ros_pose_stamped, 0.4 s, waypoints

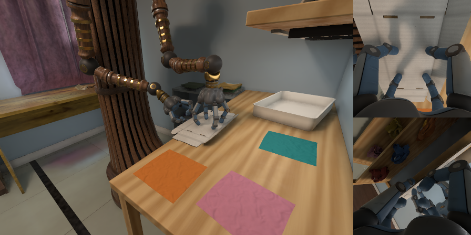R 504 20 797, 80 16 -58, 56 11 82, 16, tips 0 -1 179, 34 0 132, 0 35 132, -34 0 132. L 622 37 821, -1 0 -100, 67 74 0, 100, tips 0 60 179, 60 0 179, -2 -60 179, -59 0 178. Base. Camera 1010 -642 1178, -62 68 -40, 75 66 -4
right_pose: {position: {x: 0.5042, y: 0.0200, z: 0.7968}, orientation: {x: 0.564, y: 0.685, z: 0.356, w: 0.293}}
right_gripper: {position: 0.0161}
right_thumb: {thumb_x: 0.0000, thumb_y: -0.0011, thumb_z: 0.1792}
right_index: {index_x: 0.0339, index_y: 0.0001, index_z: 0.1323}
right_middle: {middle_x: -0.0001, middle_y: 0.0347, middle_z: 0.1324}
right_ring: {ring_x: -0.0339, ring_y: 0.0002, ring_z: 0.1324}
left_pose: {position: {x: 0.6224, y: 0.0374, z: 0.8210}, orientation: {x: -0.358, y: -0.934, z: 0.001, w: 0.002}}
left_gripper: {position: 0.1004}
left_thumb: {thumb_x: 0.0000, thumb_y: 0.0601, thumb_z: 0.1788}
left_index: {index_x: 0.0602, index_y: -0.0002, index_z: 0.1789}
left_middle: {middle_x: -0.0015, middle_y: -0.0598, middle_z: 0.1788}
left_ring: {ring_x: -0.0588, ring_y: -0.0001, ring_z: 0.1784}
base: {forward: 0.0000, left: 0.0000, turn_left: 0.000}

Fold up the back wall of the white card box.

right_pose: {position: {x: 0.5053, y: 0.0198, z: 0.8084}, orientation: {x: 0.564, y: 0.685, z: 0.356, w: 0.293}}
right_gripper: {position: 0.0053}
right_thumb: {thumb_x: 0.0000, thumb_y: 0.0003, thumb_z: 0.1782}
right_index: {index_x: 0.0338, index_y: -0.0001, index_z: 0.1320}
right_middle: {middle_x: 0.0000, middle_y: 0.0349, middle_z: 0.1322}
right_ring: {ring_x: -0.0341, ring_y: -0.0001, ring_z: 0.1322}
left_pose: {position: {x: 0.6214, y: 0.0382, z: 0.8121}, orientation: {x: -0.358, y: -0.934, z: 0.001, w: 0.002}}
left_gripper: {position: 0.1013}
left_thumb: {thumb_x: 0.0000, thumb_y: 0.0596, thumb_z: 0.1791}
left_index: {index_x: 0.0582, index_y: 0.0009, index_z: 0.1798}
left_middle: {middle_x: -0.0010, middle_y: -0.0609, middle_z: 0.1793}
left_ring: {ring_x: -0.0642, ring_y: 0.0000, ring_z: 0.1801}
base: {forward: 0.0001, left: 0.0000, turn_left: 0.000}
